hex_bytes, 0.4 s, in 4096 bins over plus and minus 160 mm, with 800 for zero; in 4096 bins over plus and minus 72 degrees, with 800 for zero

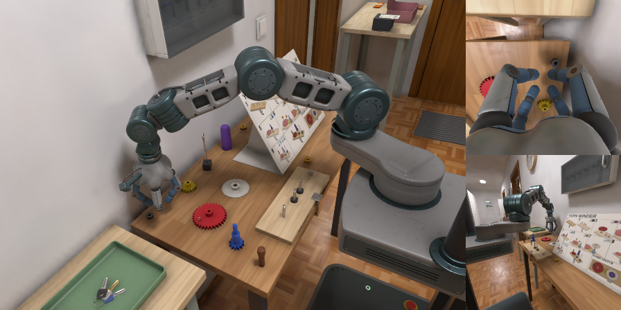R -257 665 701, -8 100 6, -24 -8 97, 30, tips 0 -24 157, 25 0 158, 0 25 157, -25 0 157. Base. Camera 1500, -4 60 80, 100 7 0

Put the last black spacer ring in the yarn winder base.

9218268D27EE80A805D0C800800800800800800800800800800800800800800800
